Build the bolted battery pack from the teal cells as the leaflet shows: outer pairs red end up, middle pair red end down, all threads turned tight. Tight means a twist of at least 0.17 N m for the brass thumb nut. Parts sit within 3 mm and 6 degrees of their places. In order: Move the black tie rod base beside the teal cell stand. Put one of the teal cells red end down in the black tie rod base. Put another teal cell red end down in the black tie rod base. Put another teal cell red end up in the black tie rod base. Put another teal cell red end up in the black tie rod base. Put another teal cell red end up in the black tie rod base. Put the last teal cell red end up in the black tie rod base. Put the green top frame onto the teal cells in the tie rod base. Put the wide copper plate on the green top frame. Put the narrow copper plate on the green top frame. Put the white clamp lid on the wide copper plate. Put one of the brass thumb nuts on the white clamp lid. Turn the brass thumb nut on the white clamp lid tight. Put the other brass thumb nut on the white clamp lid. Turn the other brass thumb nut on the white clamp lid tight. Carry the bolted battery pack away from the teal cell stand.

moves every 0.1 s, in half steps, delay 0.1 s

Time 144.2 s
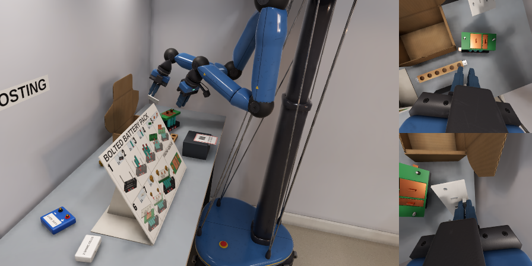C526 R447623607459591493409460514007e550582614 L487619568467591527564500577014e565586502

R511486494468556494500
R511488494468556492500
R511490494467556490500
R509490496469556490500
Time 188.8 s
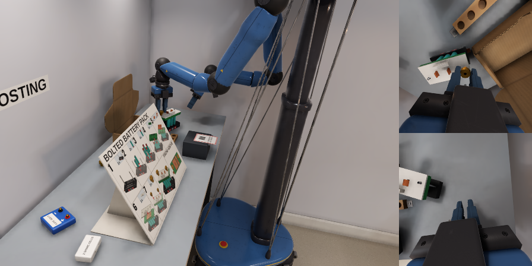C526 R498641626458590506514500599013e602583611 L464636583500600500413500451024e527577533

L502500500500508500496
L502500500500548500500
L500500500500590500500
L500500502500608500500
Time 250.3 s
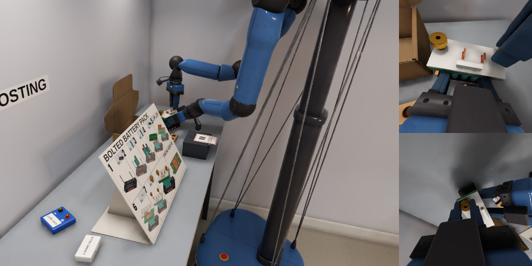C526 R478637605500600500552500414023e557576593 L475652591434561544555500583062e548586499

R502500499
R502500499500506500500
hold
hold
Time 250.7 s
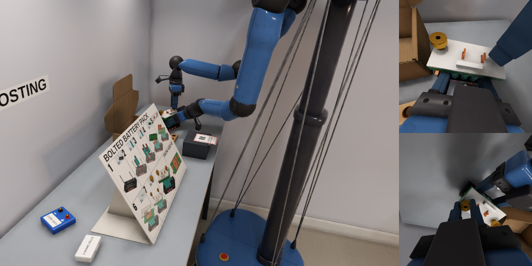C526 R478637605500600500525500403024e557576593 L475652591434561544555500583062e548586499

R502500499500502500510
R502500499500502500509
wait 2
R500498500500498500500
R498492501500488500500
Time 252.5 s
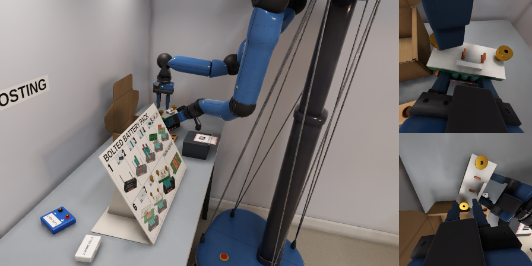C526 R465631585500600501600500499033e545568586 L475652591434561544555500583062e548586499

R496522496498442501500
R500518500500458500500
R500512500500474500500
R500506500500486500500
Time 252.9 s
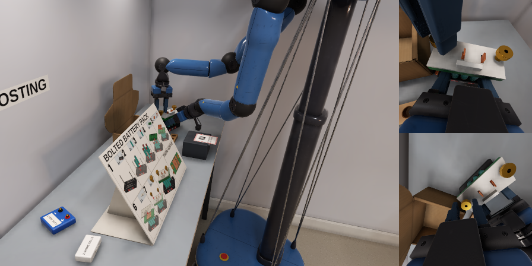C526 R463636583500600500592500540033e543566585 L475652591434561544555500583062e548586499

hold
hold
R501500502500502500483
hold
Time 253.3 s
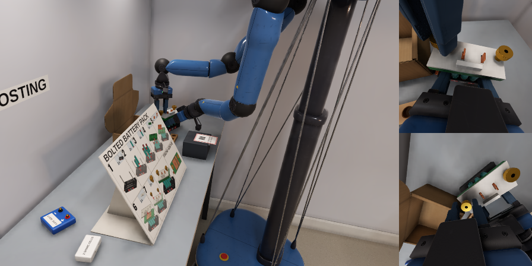C526 R463637583500600500589500546033e543566585 L475652591434561544555500583062e548586499

hold
hold
R499498498
hold
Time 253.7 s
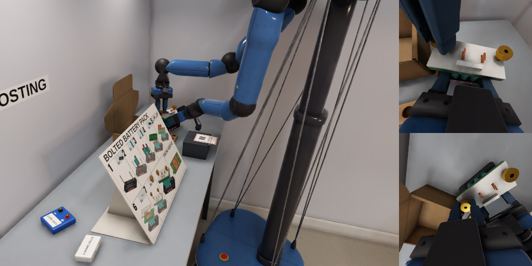C526 R464637583500600500589500545024e543566585 L475652591434561544555500583062e548586499

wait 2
R499498498500506500500
R499498498500542500500
R499498498500584500500
R497498499500602500500
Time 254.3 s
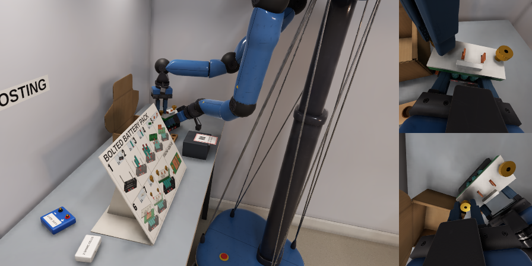C526 R464637583500600501597500525024e543566585 L475652591434561544555500583062e548586499

R498500501500604500500
R498500501501604502500
R500500500501600502500
R500500500500564500500
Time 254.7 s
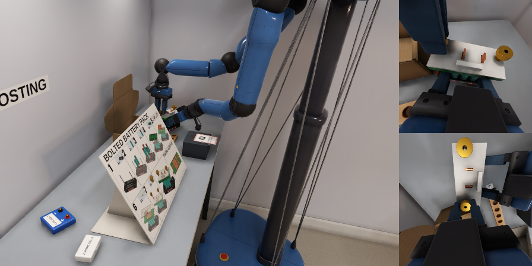C526 R463637583500600500587500451025e542566585 L475652591434561544555500583062e548586499

hold
R501500502500504500500
hold
hold
hold
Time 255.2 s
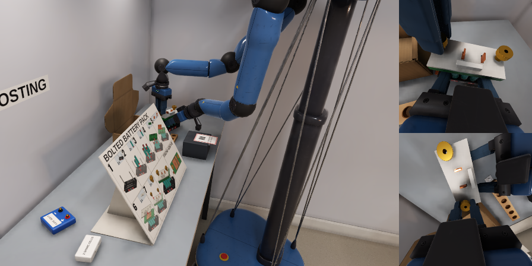C526 R463637583500600500576500435023e542566585 L475652591434561544555500583062e548586499

R500500500500522500500
R500500500500540500500
R500500500500530500500
hold
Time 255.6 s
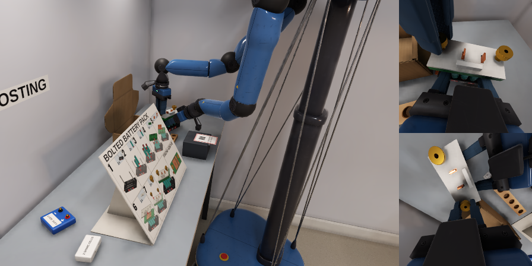C526 R463637583500600500564500423023e542566585 L475652591434561544555500583062e548586499

hold
R500500500500502500522 L500500500500500500518
hold
hold
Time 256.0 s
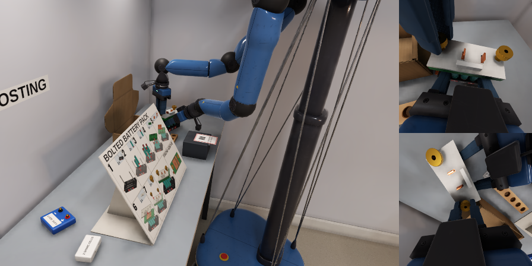C526 R463637583500600500562500422023e542566585 L475652591434561544555500583065e548586499

hold
hold
hold
R502498499
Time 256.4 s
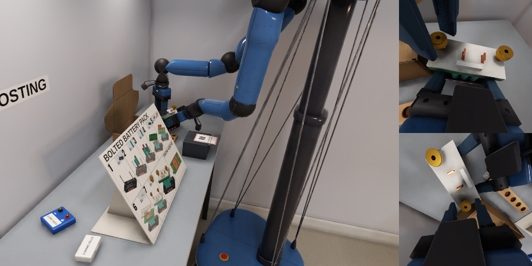C526 R463637583500600500562500422045e542566585 L475652591434561544555500583080e548586499

R502492499 L505498497
R501486502 L512496492
R502478508501496502500 L521494485
R505472518502488504500 L530492480
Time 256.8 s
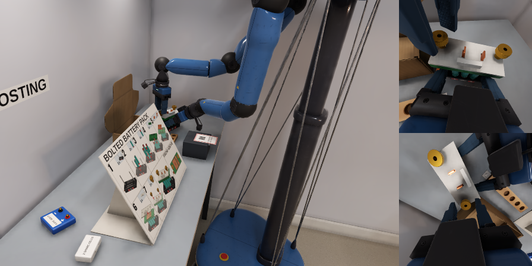C526 R463635583500600500562500422045e543566585 L477652590434561544555500583080e548586498

R511472535501476506500 L543482474501498497500
R516476550503466510500 L554470466504496494500
R525484563504456512500 L564454459506492486500
R530488572506448512500 L564438454507486479500
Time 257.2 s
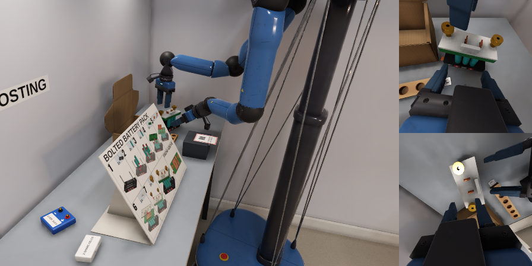C526 R466629592494600501577505436045e548571588 L487647583436563543553496585080e553586489

R535492574509444513500 L550422452505476470500
R540492570513444513500 L528414457505468462500
R542494566515444512500 L499410471503462456500
R545494562516444510500 L473410482501458453500
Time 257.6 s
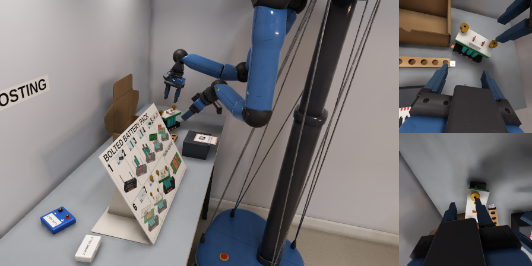C526 R474627608482598504595518474045e561578593 L497629573445576535533481593080e557585478

R551494562520444508500 L450418494500454455500
R552492559521446507500 L435434499499452458500
R553492556522446504500 L429460502499450462500
R557492554524446503500 L429490502495446469500
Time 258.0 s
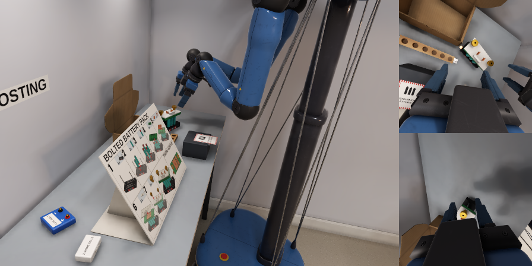C526 R485625621473596509595525518045e575583594 L486613572464591520492476597080e550586494

R561492550525448501500 L437520509495442476500
R564492546527448500500 L450540521494440483500
R569492544528448497500 L469550540489440488500
R573494537530450496500 L482552558487442491500
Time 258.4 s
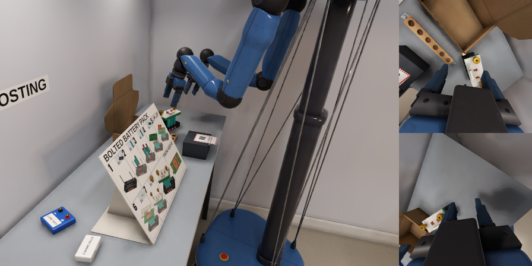C526 R499623632467593515580518558045e588585592 L473619575476597502448485584080e536582511

R567494531527454495500 L494546568485448492500
R560494526522462495500 L501538564486456494500
R544496516516472496500 L504528547488470495500
R529498508510482497500 L504520530492482497500
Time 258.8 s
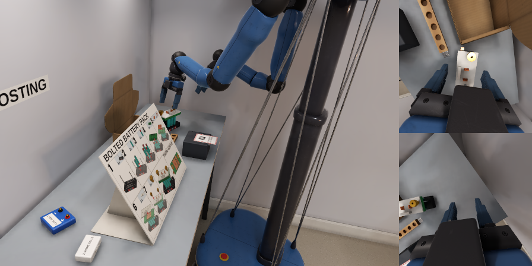C526 R513622639464591521557504582045e600586587 L472629589484597483420497560080e526573530

R513498503505492497500 L502510513497492499500
hold
hold
hold
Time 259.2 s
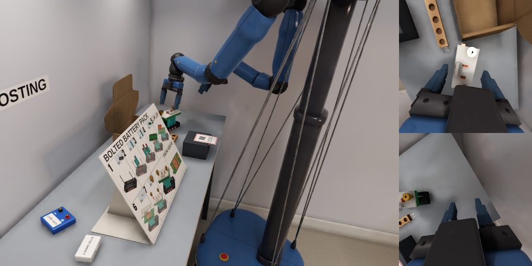C526 R515622640464591522552500585045e602586585 L472631592486597480417500556080e523568536

hold
hold
hold
hold
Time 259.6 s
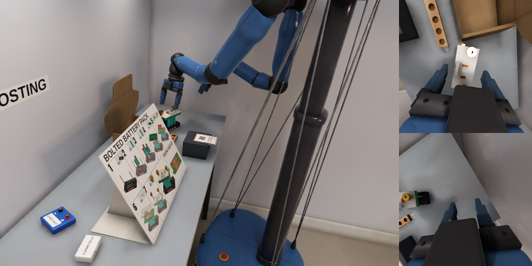C526 R515622640464591522553500585045e602586585 L472631592486597480417499556080e523568536

L500508500
L501518502
L501530502
L503540501500502500500
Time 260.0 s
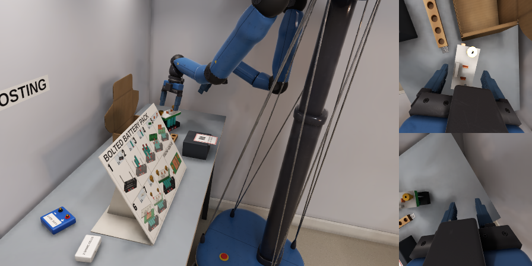C526 R515622640464591522553500585045e602586585 L472634592486597480417500556080e523568536

L500540500
L500534500
L500524500
L500516500
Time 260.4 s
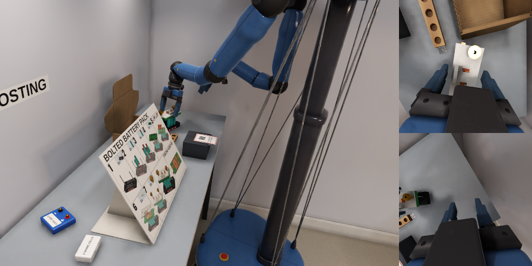C526 R515622640464591522553500585045e602586585 L472642592486597480418500557080e522567538

hold
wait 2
L502500499
hold
hold
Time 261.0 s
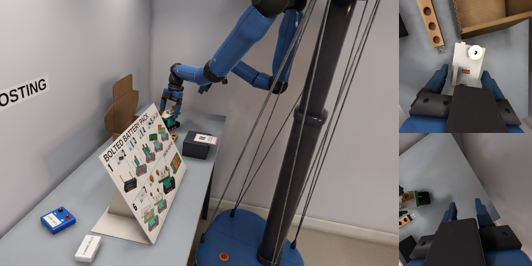C526 R515622640464591522553500585045e602586585 L472643592486597480418500557080e522566538

hold
L500500500500500500472
hold
hold
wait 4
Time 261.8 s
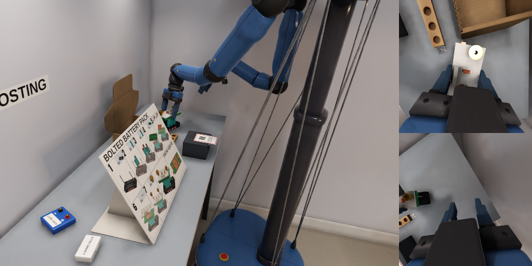C526 R515622640464591522553500585045e602586585 L472643592486597480418499557060e522566538

hold
L500496500
L500492500500500500490
L500482500
L500470500
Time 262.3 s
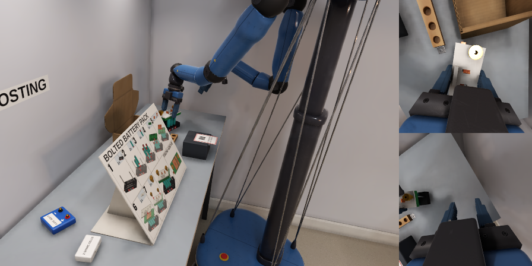C526 R515622640464591522553500585045e602586585 L472643592486597480418499557060e522567538

L501464502500500500500
L503460501
L501464502
L501474502
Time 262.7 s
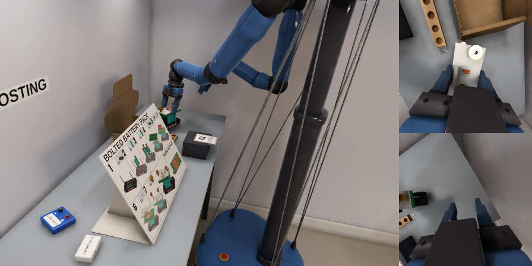C526 R515622640464591522553500585045e602586585 L472637592486597480418500557060e523567537

L500484500
hold
hold
hold
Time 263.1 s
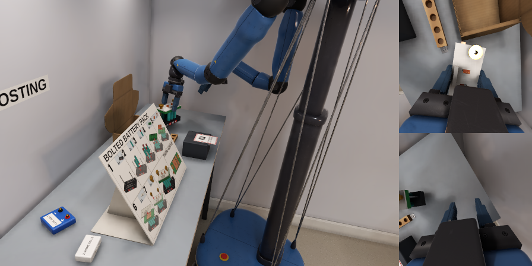C526 R515622640464591522553500585045e602586585 L472635592486597480418500557060e523568536

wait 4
L503492501
hold
hold
hold
L504488507
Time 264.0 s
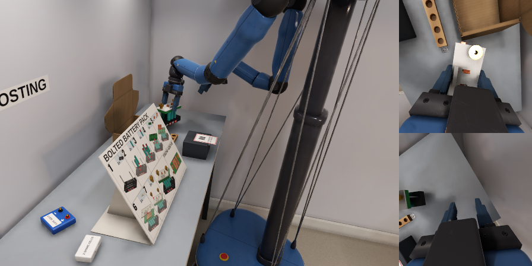C526 R515622640464591522553500585045e602586585 L472634592486597480418500557060e523568536

L504478516501502502500
L499460525501504502500
L491444527499506503500
L479430524499508503500
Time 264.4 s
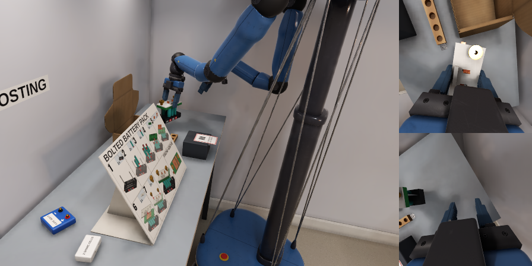C526 R515622640464591522553500585045e602586585 L472629596485597481419499558060e523566539

L469422518501510502500
L460426500500508500500
L457436481500508500500
L461456459500506500500
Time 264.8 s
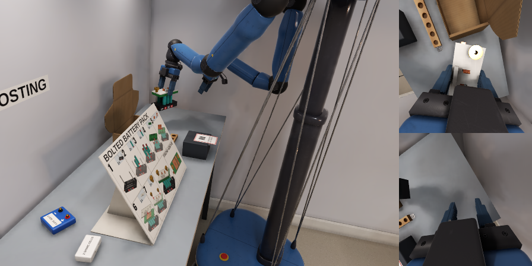C526 R515622640464591522553500585045e602586585 L464614598483597481423499564060e519562542

L467474438501504502500
L471490420
L475498410500502500500
L477502406
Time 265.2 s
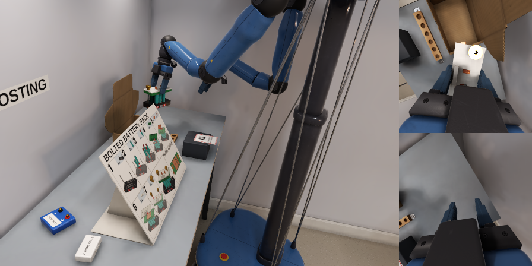C526 R515622640464591522553500585045e602586585 L457611583482597483425498566060e517567534

L476504409498502501500
L476504409
L476504407
L476502407
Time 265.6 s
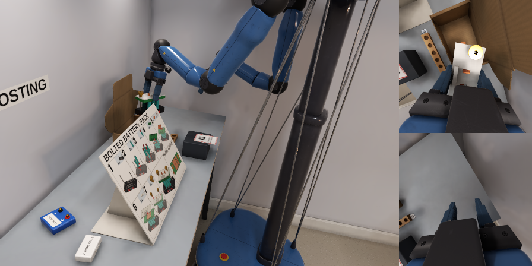C526 R515622640464591522553500585045e602586585 L452613563482597482426498567060e519574522

L476502409
L476500409500498500500
L477496406500494500500
L478494408498490501500
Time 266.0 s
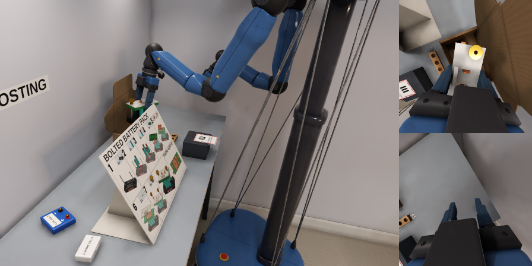C526 R515622640464591522553500585045e602586585 L446614542483597483425499566060e521578512

L478492408498488501500
L478490408500484500500
L478490408501484502500
L478490408498484501500
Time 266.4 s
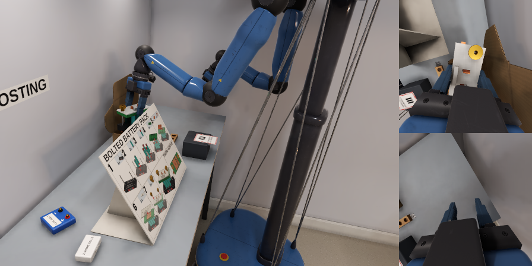C526 R515622640464591522553500585045e602586585 L441614522485597481419499558060e521579504

L478490408498484501500
L476488407500484500500
L478490408500484500500
L478490408498484501500
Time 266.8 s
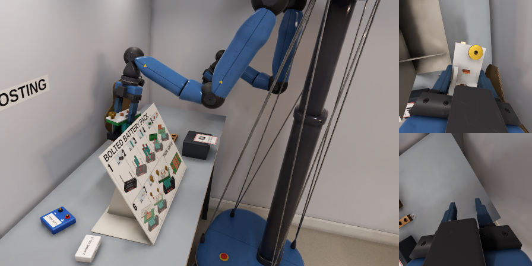C526 R515622640464591522553500585045e602586585 L436613501487597479412499548060e519579498

L478490408499482503500
L476488409501484502500
L477488411500484500500
L480494420498480501500
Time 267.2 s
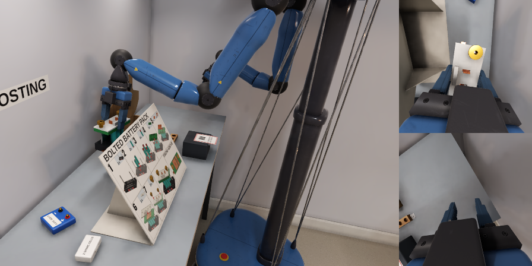C526 R515622640464591522553500585045e602586585 L431613483489597478407498538060e515578492

L480502434498478501500
L483514453500474500500
L484522472500472500500
L484530490498468501500
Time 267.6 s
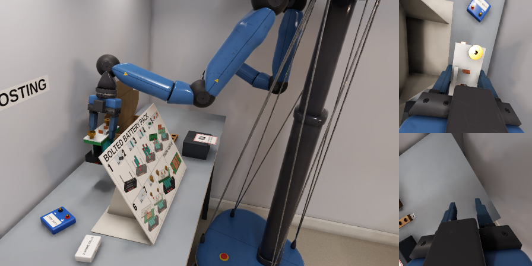C526 R515622639464591522553500585045e602586585 L427615467494597476402499521060e509575487

L487534500498464501500
L488538504501464502500
L487538502501466502500
L485536501500466500500
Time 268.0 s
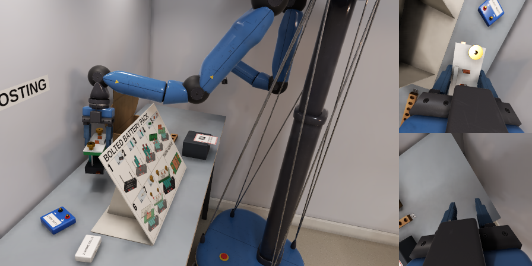C526 R515622640464591522553500585045e602586585 L423626466500597475400498492060e504572486

L487536502500468500500
L490536503500474500500
L495534503500482500500
L496526502501490502500
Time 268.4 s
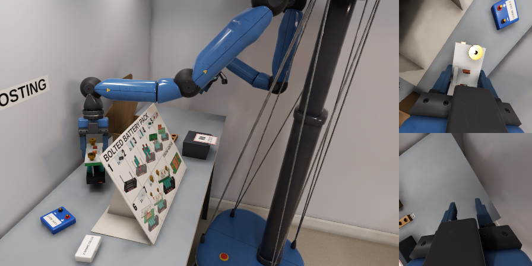C526 R515622639464591522553500585045e602586585 L420635466507597476405499470060e496567486

L501522502
L501512502498498501500
L503504501
L501498502
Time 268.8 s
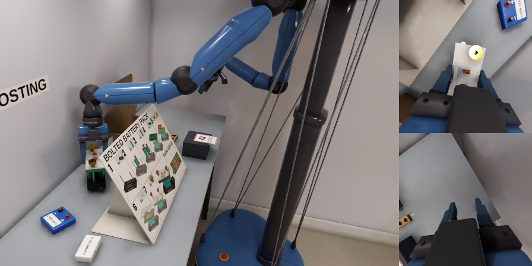C526 R515622639464591522553500585045e602586585 L420641466507597476406498467060e494564486

hold
hold
hold
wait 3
L500496500
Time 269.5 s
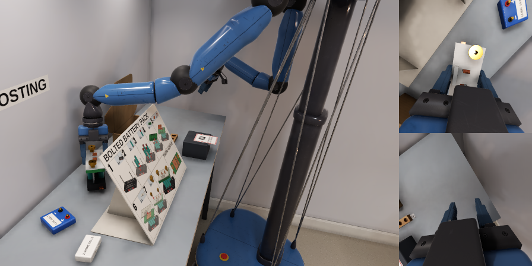C526 R515622639464591522553500585045e602586585 L420641466507597476406498467060e493564486

L500498500
L501500502
L501502502
L501502502
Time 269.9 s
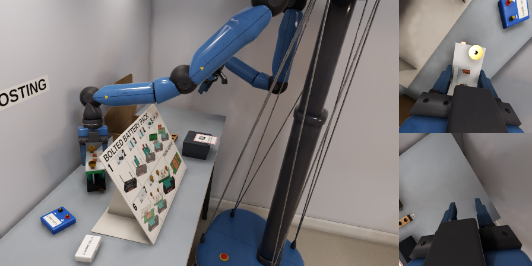C526 R515622639464591522553500585045e602586585 L420643466507597476406498467060e493564486

L503500501
L503500501
hold
hold
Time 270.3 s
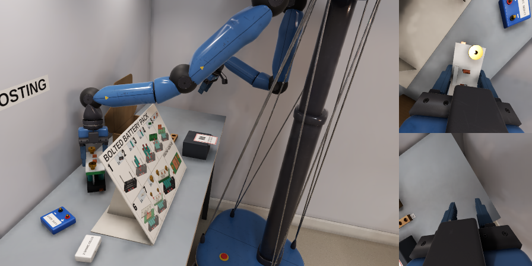C526 R515622639464591522553500585045e602586585 L420643466507597476406498467060e492563485

L501494502500500500500
hold
hold
hold
